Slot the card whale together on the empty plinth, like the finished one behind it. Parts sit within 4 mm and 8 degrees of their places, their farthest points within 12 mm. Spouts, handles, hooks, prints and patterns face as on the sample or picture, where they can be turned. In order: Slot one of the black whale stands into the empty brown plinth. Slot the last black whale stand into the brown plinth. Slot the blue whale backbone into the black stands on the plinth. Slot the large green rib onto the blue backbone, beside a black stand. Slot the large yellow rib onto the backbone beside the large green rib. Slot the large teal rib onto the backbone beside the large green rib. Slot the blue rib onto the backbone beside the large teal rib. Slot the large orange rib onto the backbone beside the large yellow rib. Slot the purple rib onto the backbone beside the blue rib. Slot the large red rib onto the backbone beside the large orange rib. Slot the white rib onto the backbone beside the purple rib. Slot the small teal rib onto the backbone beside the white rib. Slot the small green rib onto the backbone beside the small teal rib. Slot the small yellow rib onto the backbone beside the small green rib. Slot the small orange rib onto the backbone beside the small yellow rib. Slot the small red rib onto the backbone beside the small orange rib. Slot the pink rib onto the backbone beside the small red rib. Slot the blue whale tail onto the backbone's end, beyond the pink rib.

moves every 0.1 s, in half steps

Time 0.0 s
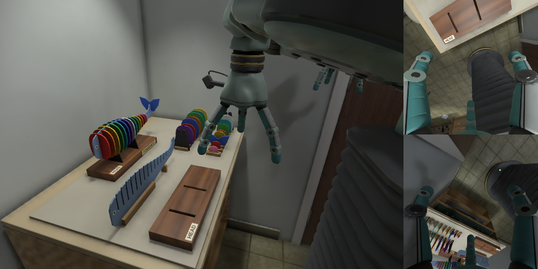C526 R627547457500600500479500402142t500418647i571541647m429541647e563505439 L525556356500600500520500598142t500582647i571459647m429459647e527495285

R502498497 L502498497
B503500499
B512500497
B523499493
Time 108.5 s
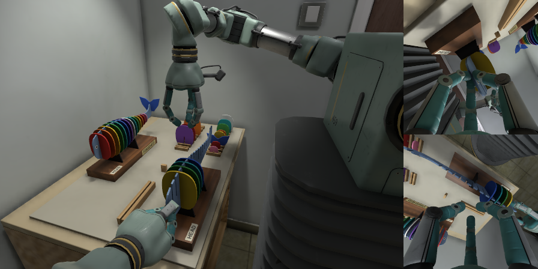C526 R494556390500600500471499404024t500480647i517510647m483510646e531500451 L488591342528536589405501530000t500512645i505498645m495498645e510554232

R502528644
R500534643
R500534643e564556572
R500536643
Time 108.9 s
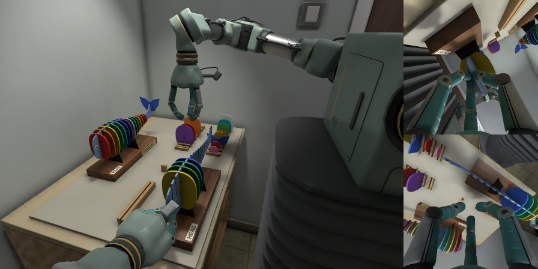C526 R494561410500600499471499404024t500480647i517510647m483510646e543507465 L488591342528536589405501530000t500512645i505498645m495498645e510554232

R500536643
R500536643
R501536641
R501536641
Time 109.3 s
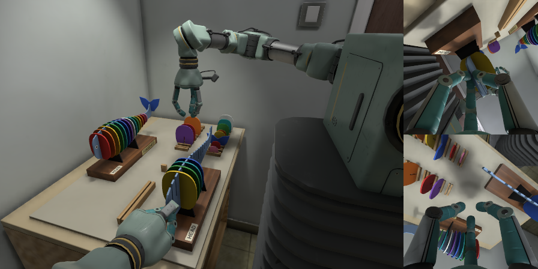C526 R494567436500600499472499404024t500480647i517510647m483510646e554515474 L488591342528536589405501530000t500512645i505498645m495498645e510555232

R501536641
R500536643
R501538641
R501540638
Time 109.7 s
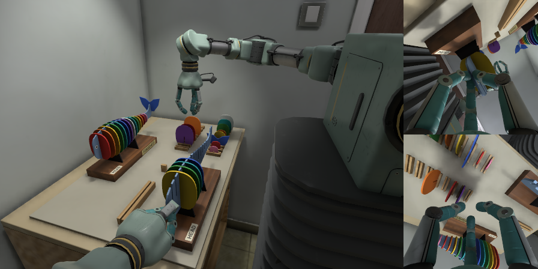C526 R494574459500600499472499404024t500480647i517510647m483510646e562521478 L488591342528536589405501530000t500512645i505498645m495498645e510555232

R500548635
R500552628
R502558612
R502558590
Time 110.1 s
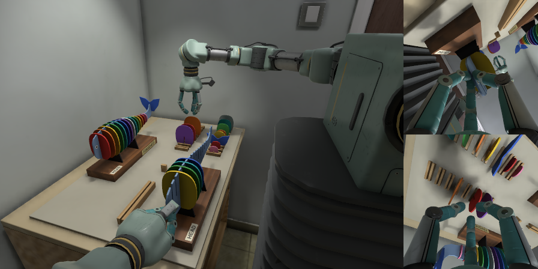C526 R493582480500600499471499404024t500480647i517510647m483510646e564527480 L488591342528536589405501530000t500512645i505498645m495498645e510555232

R501556559
R503550536
R502536516
R503522507
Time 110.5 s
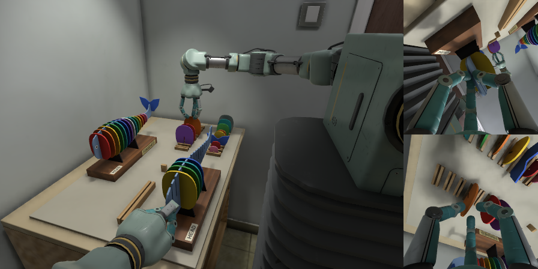C526 R493591488500600499472499404024t500480647i517510647m483510646e564532479 L488591342528536589405501530000t500512645i505498645m495498645e510555232

hold
hold
R501498498
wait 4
R502496497
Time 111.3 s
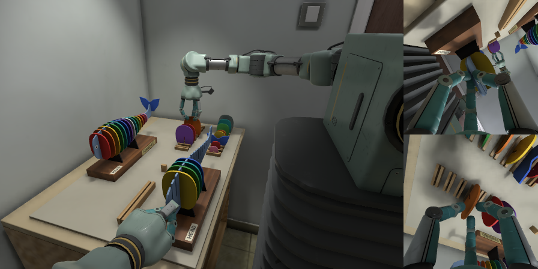C526 R493592488500600500471500404024t500480647i517510647m483510646e564533479 L488591342528536589405501530000t500512645i505498645m495498645e510555232

hold
hold
hold
Rt500504500i496498500m503498500
Rt500505500i496497500m504498500
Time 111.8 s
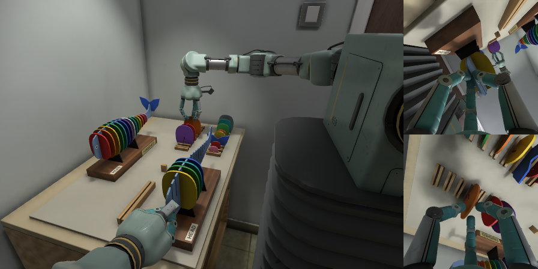C526 R493592488500600500472500404021t500482647i516509647m484510646e564533479 L488591342528536589405501530000t500512645i505498645m495498645e510555232

Rt500505500i496497500m504498500
Rt500505500i495497500m504497500
Rt500505500i495497500m504497500
Rt500505500i495497500m504497500
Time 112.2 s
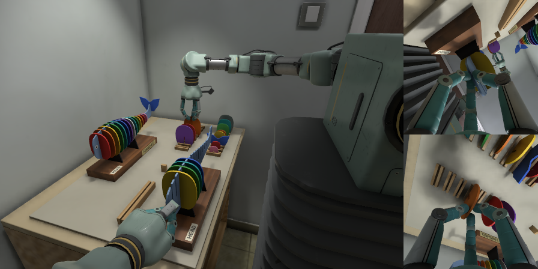C526 R493592488500600500471500404009t500488647i511506647m488507647e564533479 L488591342528536589405501530000t500512645i505498645m495498645e510555232

Rt500505500i495497500m504498500
Rt500500499i500500499m504497500
Rm505497500
R501498498m505496499
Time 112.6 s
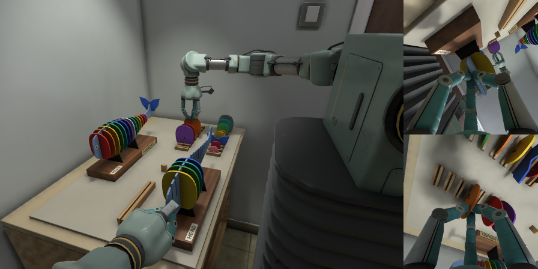C526 R493592488500600500471500404006t500487647i509506646m492505647e564532479 L488591342528536589405501530000t500512645i505498645m495498645e510555232

Rt500507497i493495496m505496496
Rt500517492i482489489m514491489
Rt500524487i474485481m522486481
Rt500524486i475484480m525484479
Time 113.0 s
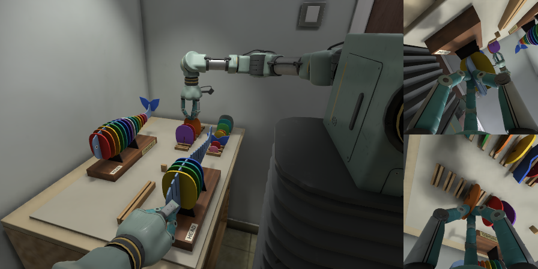C526 R493592488500600500471500404000t500490646i505505645m494504646e564533479 L488591342528536589405501530000t500512645i505498645m495498645e510555232

R502494497i475484479
R502478497i478484481m523484479
R502458497t500522486
R503426492500502500500
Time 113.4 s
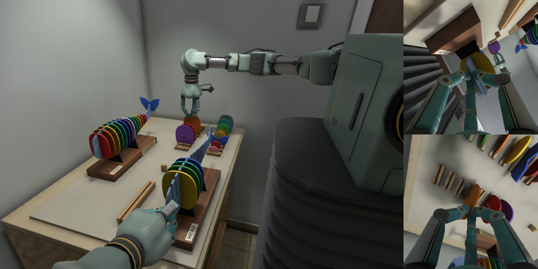C526 R493589488500600500472500404000t500491646i502505644m496504645e564531479 L488591342528536589405501530000t500512645i505498645m495498645e510555232

R502400482
R501380462
R500374440
R500380413
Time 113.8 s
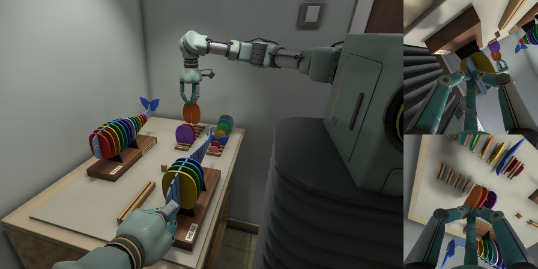C526 R493571482500600500471500404000t500490646i502505644m495504645e564523479 L488591342528536589405501530000t500512645i505498645m495498645e510555232

R500392396
R500406379
R501420370
R499434362
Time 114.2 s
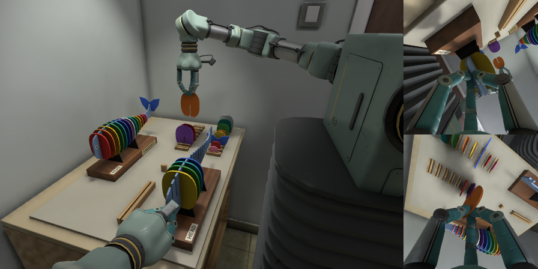C526 R492556463500600500471500404000t500490646i502505644m494504645e561513478 L488591342528536589405501530000t500512645i505498645m495498645e510555232

R501444359
R499452355
R500460353
R499466352
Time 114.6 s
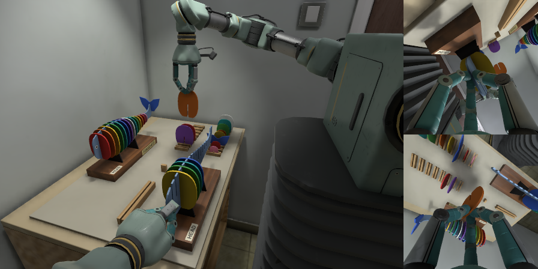C526 R492549440500600500471500404000t500490646i501505643m494503645e555504473 L488591342528536589405501530000t500512645i505498645m495498645e510555232

R500472350
R500474350
R500478350
R500478350
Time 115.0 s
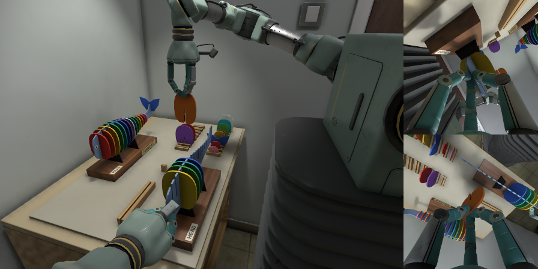C526 R491545416500600500471500404000t500490646i501505643m493503645e545497463 L488591342528536589405501530000t500512645i505498645m495498645e510555232

R500480350e429470416
R501480349e429474409
R501482349
R500482350
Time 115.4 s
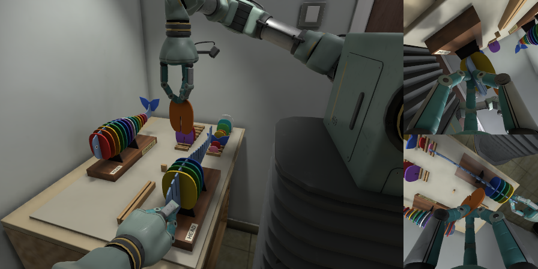C526 R490543391500600500471501404000t500491646i500505643m493503646e534491449 L488591342528536589405501530000t500512645i505497645m495498645e510554232

R500484350
R500488350
R501496351
R502508361
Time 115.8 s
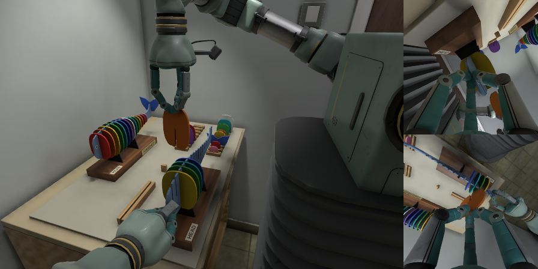C526 R490541367500600501471501404000t500490646i500505643m492502646e525486431 L488591342528536589405501530000t500512645i505498645m495498645e510554232

R501522377
R501534409m528487478
R502540443
R503534473
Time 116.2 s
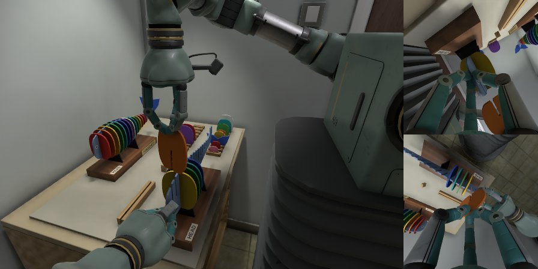C526 R489546353500600501471501404000t500490646i500506643m492502646e520488417 L488591341528536589405501530000t500512645i505498645m495498645e510554232

R503522492
R504512498
hold
hold
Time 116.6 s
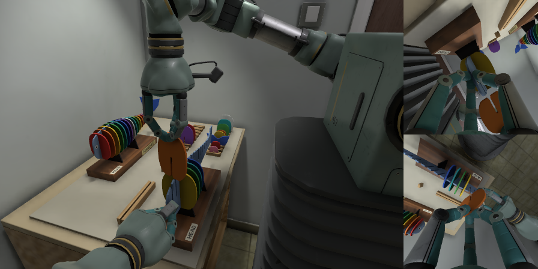C526 R489550351500600500471500404000t500490646i500506643m492502646e518490416 L488591341528536589405501530000t500512645i505498645m495498645e510554232

hold
R503496502
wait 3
R502496504
R504496505
hold
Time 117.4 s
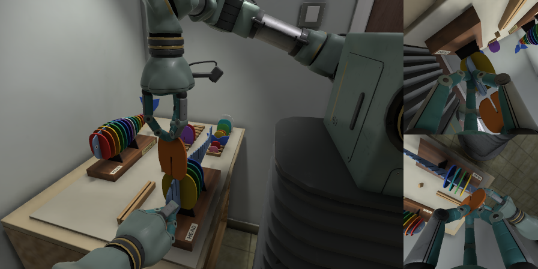C526 R489549352500600500471500404000t500490646i500506643m492502646e519490416 L488591342528536589405501530000t500512645i505498645m495498645e510554232

hold
hold
R503490502500492500500
R503484502503486499500
R503482502503474499500
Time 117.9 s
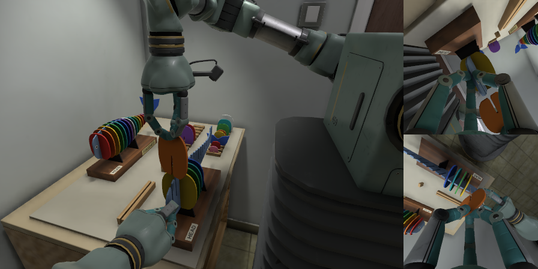C526 R490549352500600500472500404000t500490646i500506643m492502646e519489416 L488591342528536589405501530000t500512645i505498645m495498645e510554232

R504486501504466498500
R504492501504456498500e490522491
R504498501506452499500
R504504501506458499500
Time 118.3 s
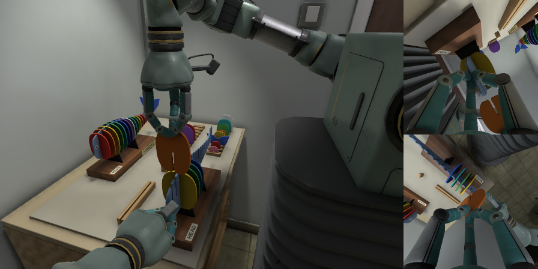C526 R490547352501600503495503400000t500490646i500506643m492502646e518491415 L488591341528536589405501530000t500512645i505498645m495498645e510554232

R504508501504468498500
R503510502503482499500
R503510502
hold
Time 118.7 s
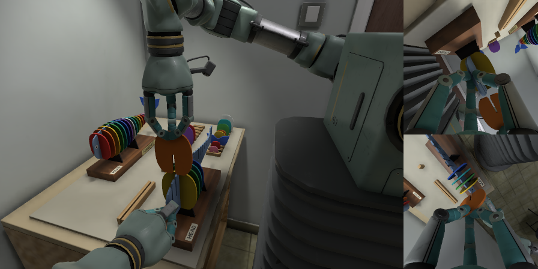C526 R490549352501600505509505401000t500490646i500506643m492502646e517493414 L488591342528536589405501530000t500511645i505497645m495498645e510554232

hold
hold
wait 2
R503500499
R503504499
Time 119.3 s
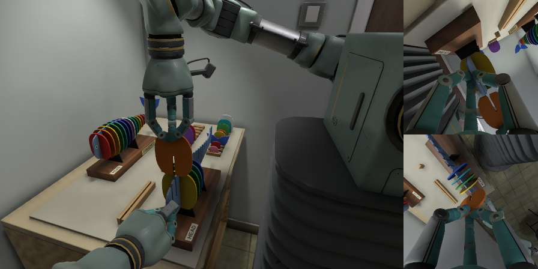C526 R490550352501600505509505401000t500490646i500506643m492502646e517494414 L488591342528536589405501530000t500512645i505498645m495498645e510554232

R504516498
R503528499
R504542501
R503552502
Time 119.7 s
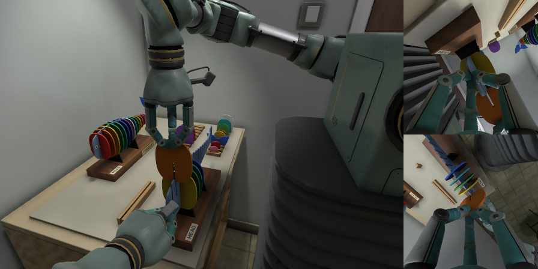C526 R490554352501600505509505401000t500490646i500506643m492502646e516497414 L488591341528536589405501530000t500512645i505498645m495498645e510554232

R503558502
R504562501
R504558501
R504552501
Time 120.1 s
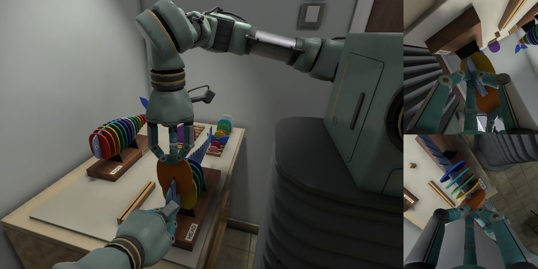C526 R490563352501600505509505401000t500490646i500505643m492502646e514503415 L488591341528536589405501530000t500512645i505498645m495498645e510554232

R503548502e491548499
R503544502e491548496
R503542502
R503536502
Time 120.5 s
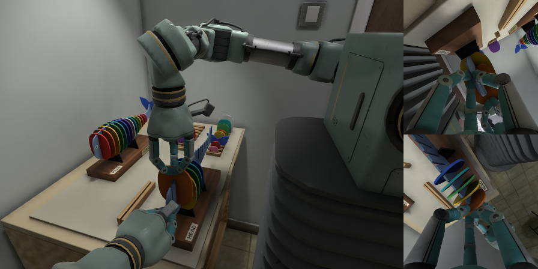C526 R490569352501600505509505401000t500490646i500506643m492502646e513509415 L488591341528536589405501530000t500512645i505498645m495498645e510554232

R503526502
hold
hold
hold
hold
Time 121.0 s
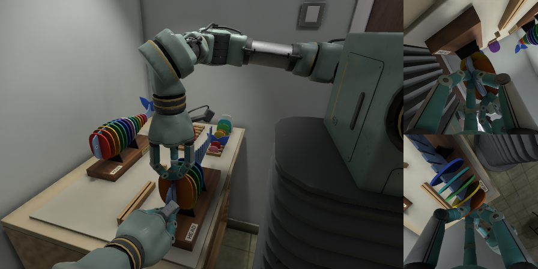C526 R490573352501600505509505401000t500490646i500506643m491502646e513512415 L488591341528536589405501530000t500512645i505498645m495498645e510554232

Rt500517490i485487487m522490484
R502498501t500506497i495495496m508496496
R502496501t500499500i501500500m499500500
R502494501500502500500t500498500i502501500m499501500
R503484499500514500500t500497500i503501500m498501499
R501474496497528501500t500496500i504501500m498502499
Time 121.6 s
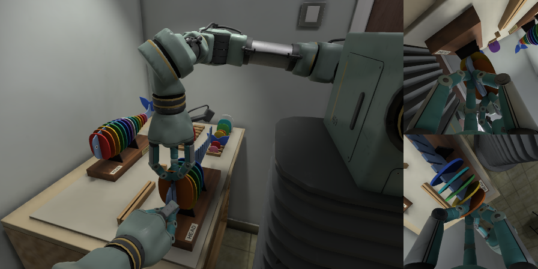C526 R490572352501600505507505400006t500487647i502508643m488503647e513511415 L488591342528536589405501530000t500511645i505497645m495498645e510554232

R498466492496538502500t500491500i511503502m494505500
R497466486493544503500t500493500i512503502m495506500
R497474483493544503500t500497500i511502502
R495486482493542503500i507501502
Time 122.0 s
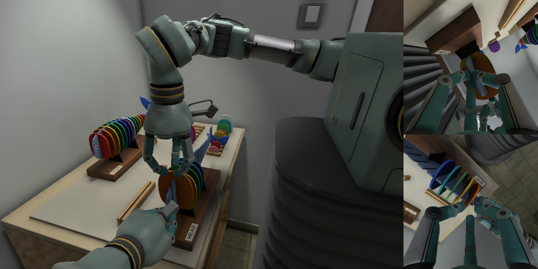C526 R489568350501600502485502401021t500480647i513510645m484508646e514506414 L488591341528536589405501530000t500512645i505498645m495498645e510554232

R496502488496530502500
R498518492496518502500i502500501
R501528498
R503532499m500501500
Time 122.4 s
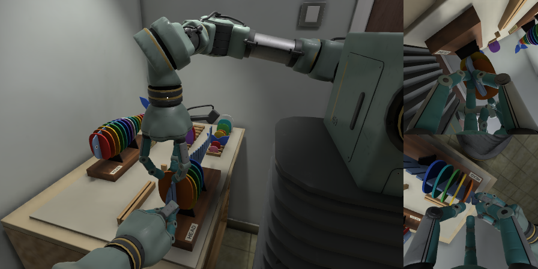C526 R489569348500600500472500404022t500481646i516510646m483509646e513506414 L488591341528536589405501530000t500511645i505497645m495498645e510554232

R503530502500500500500t500499500
R503526502
R503518502t500498501
R503506502
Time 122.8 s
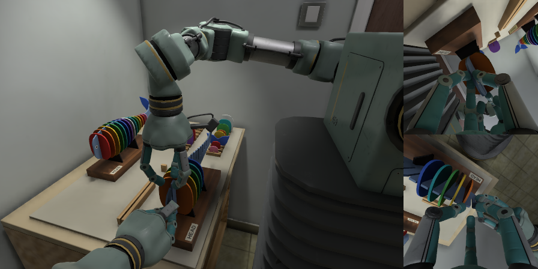C526 R489573348500600500472500404022t500481646i517510646m483510646e513509414 L488591341528536589405501530000t500512645i505498645m495498645e510554232

R503484502
R503462502
R503436509
R502420523
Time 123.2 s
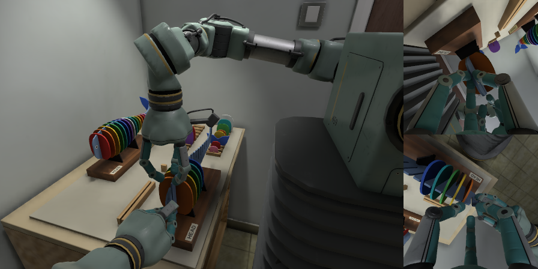C526 R489571348500600500472500404024t500480647i517510646m483510646e514505414 L488591342528536589405501530000t500511645i505497645m495498645e510554232

R501426552t500501500e518460541
R501442580e523476566
R499468608
R499486627
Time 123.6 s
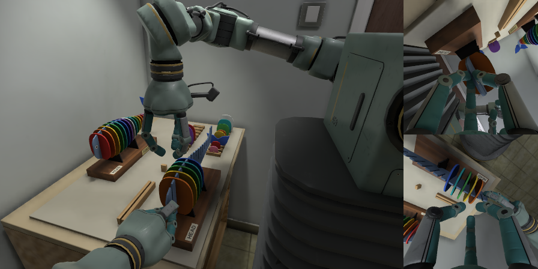C526 R488559358500600500472500404023t500480647i517510646m483510646e517500423 L488591341528536589405501530000t500512645i505498645m495498645e510555232

R499504637
R500516640
R500524640
R498530639
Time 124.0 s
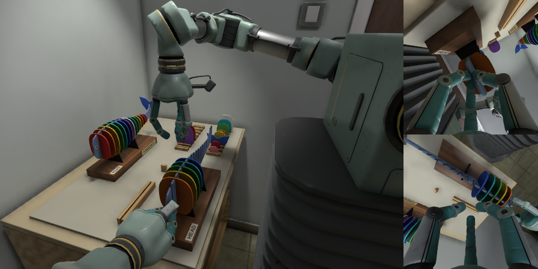C526 R488561380500600500472500404023t500481647i517510646m483510646e524503441 L488591342528536589405501530000t500512645i505498645m495498645e510555232

R498534639e549550591
R499536637e553554586
R499538637
R500538635
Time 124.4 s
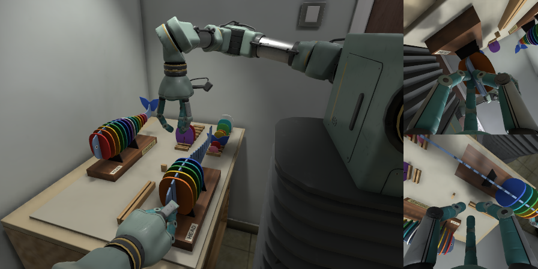C526 R487566399500600499472500404023t500481647i517510646m483510646e533510456 L488591342528536589405501530000t500512645i505498645m495498645e510555232

R500540635502502501500
R500542635
R498542636
R498542636
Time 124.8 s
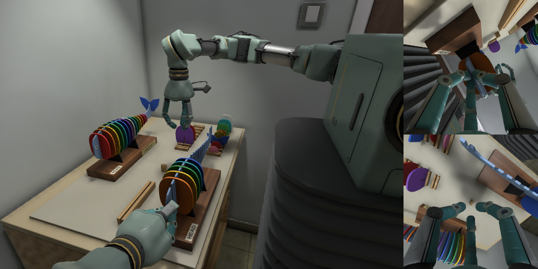C526 R487574424500600500471500404023t500481647i517510646m483510646e543518466 L488591342528536589405501530000t500512645i505498645m495498645e510555232

R499540634
R499540634
R501542631
R500546628
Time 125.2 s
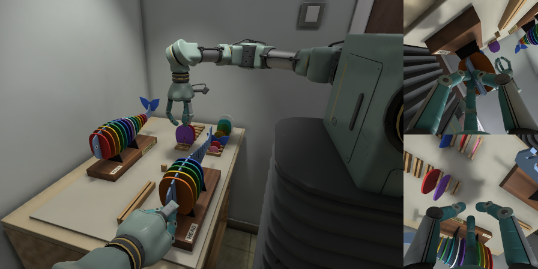C526 R486581445500600500471500404023t500481647i517510646m483510646e552524473 L488591342528536589405501530000t500512645i505498645m495498645e510555232

R502546612
R499544594
R501542563
R500540539
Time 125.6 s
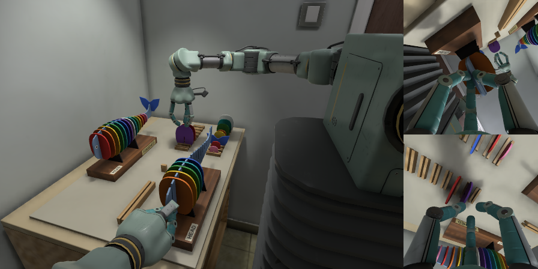C526 R486588461500600500471500404023t500481647i517510646m483510646e556529475 L488591342528536589405501530000t500512645i505498645m495498645e510555232

R502532518
R503520507
R502508501
R503502499
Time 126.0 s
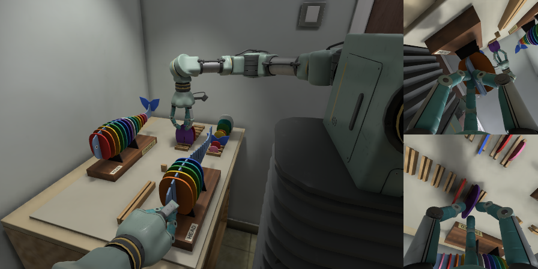C526 R486593464500600500471500404023t500481647i517510646m483510646e556532475 L488591342528536589405501530000t500512645i505498645m495498645e510555232

hold
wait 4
R501498498
R502498497
hold
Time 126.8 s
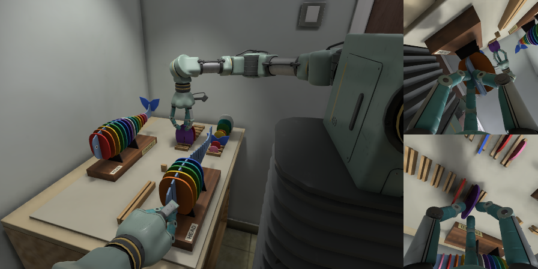C526 R486593464500600500471500404023t500481647i517510646m483510646e556532475 L488591342528536589405501530000t500512645i505498645m495498645e510555232

hold
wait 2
Rt500506500i496497500m504498500
hold
Rt500506500i496497500m504498500
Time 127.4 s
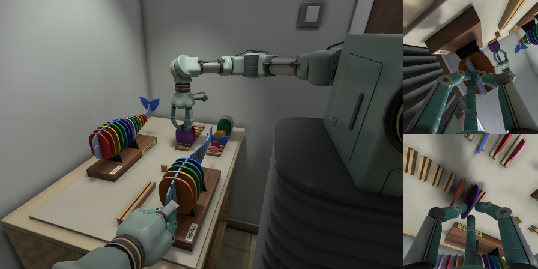C526 R486593463500600500471500404019t500483647i515509647m484509646e556532475 L488591342528536589405501530000t500512645i505498645m495498645e510555232

Rt500506500i495497500m504498500
Rt500506500m504498500
Rt500506500i495497500m504497500
Rt500500499i500500499m504497500
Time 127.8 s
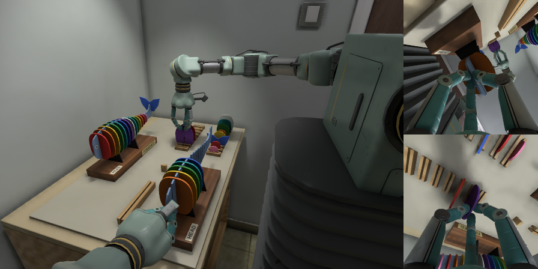C526 R486593463500600500471500404008t500490648i511507647m489507647e556532475 L488591342528536589405501530000t500512645i505498645m495498645e510555232

Rm504497500
Rm505496499
Rt500507497i494496497m505496497
Rt500517492i483489490m514491489
